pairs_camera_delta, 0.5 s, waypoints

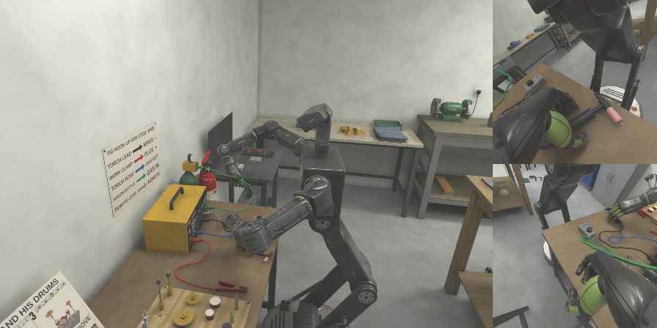R -31 116 1903, 22 71 67, 36 58 -73, 15, tips 17 26 107, 17 69 108, 6 43 74, -10 40 66, -21 39 60. L 40 386 1506, 17 95 26, -61 31 -73, 51, tips 15 -14 125, 21 -80 126, 4 -79 125, -13 -80 122, -27 -82 109. Base. Camera 947, 1 -92 -38

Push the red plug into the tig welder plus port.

R: position x=+0 y=+0 z=+0 grip=+1 thumb thumb_x=+0 thumb_y=-1 thumb_z=+0 index index_x=+0 index_y=+0 index_z=+0 middle middle_x=+0 middle_y=+0 middle_z=+0 ring ring_x=+0 ring_y=+0 ring_z=+0 little little_x=+0 little_y=+0 little_z=+0 | L: position x=-2 y=-61 z=-37 rotation rx=-0.2 ry=-6.8 rz=-2.7 thumb thumb_x=+0 thumb_y=+0 thumb_z=+0 index index_x=+0 index_y=+0 index_z=+0 middle middle_x=+0 middle_y=+0 middle_z=+0 ring ring_x=+0 ring_y=+0 ring_z=+0 little little_x=-1 little_y=+1 little_z=+0 | base forward=+0 left=+0 turn_left=+0.0
